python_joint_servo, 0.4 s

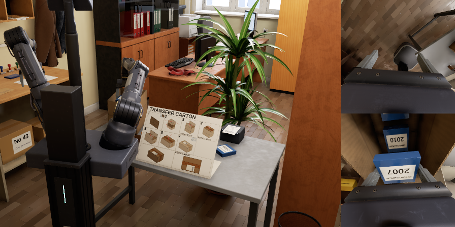R joints -13 74 22 33 -31 102 28, 573 -13 204, -35 -1 -94, 3 -100 -1, 93. L joints 42 4 13 93 -19 74 5, 351 460 332, 0 0 -100, 49 -87 0, 104. Torso joints 561. Base. Camera -1366 -690 932, 91 18 -37, 20 -98 2
right.servo_j([-0.232, 1.295, 0.389, 0.575, -0.536, 1.785, 0.482])
right.gripper.move(0.093)
left.servo_j([0.737, 0.069, 0.234, 1.627, -0.338, 1.286, 0.081])
left.gripper.move(0.104)
torso.move(0.561)
base.move(0.000, 0.000, 0.000)

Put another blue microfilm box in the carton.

right.servo_j([-0.173, 1.407, 0.392, 0.637, -0.581, 1.617, 0.486])
right.gripper.move(0.090)
left.servo_j([0.737, 0.069, 0.234, 1.629, -0.338, 1.284, 0.082])
